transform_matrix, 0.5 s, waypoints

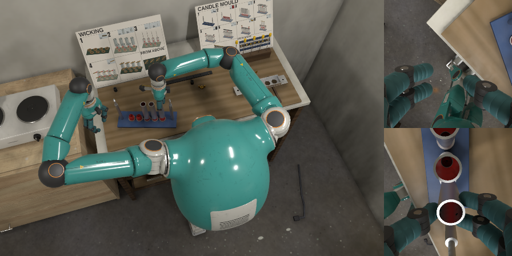R 351 153 1024, 3 5 -100, 96 -29 2, 15, tips 0 -16 145, 12 19 147, -12 13 145. L 273 416 1109, -6 1 -100, 69 -72 -4, 31, tips 0 24 145, 12 -23 147, -12 -24 146. Base. Camera -417 200 2193, 46 -11 -88, -27 -96 -2
right matrix: 0.292 0.956 0.032 0.351 0.955 -0.293 0.049 0.153 0.056 0.016 -0.998 1.024; gripper: 0.015; thumb: 0.000 -0.016 0.145; index: 0.012 0.019 0.147; middle: -0.012 0.013 0.145
left matrix: 0.724 0.688 -0.056 0.273 0.689 -0.725 0.007 0.416 -0.036 -0.044 -0.998 1.109; gripper: 0.031; thumb: 0.000 0.024 0.145; index: 0.012 -0.023 0.147; middle: -0.012 -0.024 0.146
base: 0.000 0.000 0.000

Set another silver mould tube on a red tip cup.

right matrix: 0.291 0.956 0.030 0.350 0.955 -0.292 0.048 0.153 0.055 0.015 -0.998 1.010; gripper: 0.000; thumb: 0.000 0.003 0.137; index: 0.012 0.001 0.140; middle: -0.012 0.006 0.143
left middle: -0.012 -0.024 0.147
